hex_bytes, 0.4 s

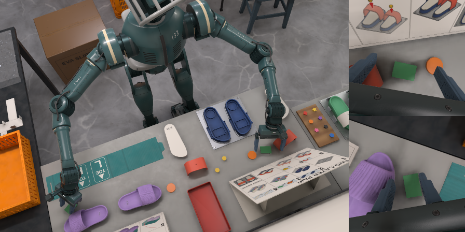R -523 1310 192, -30 84 -46, -83 1 56, 45. L 388 1313 453, -1 86 -52, -100 -1 -1, 108. Base. Camera 1364, -4 90 43, 100 4 0

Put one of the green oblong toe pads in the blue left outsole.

7F080A8337F28068009737DE7FA82B80080080003A800800800
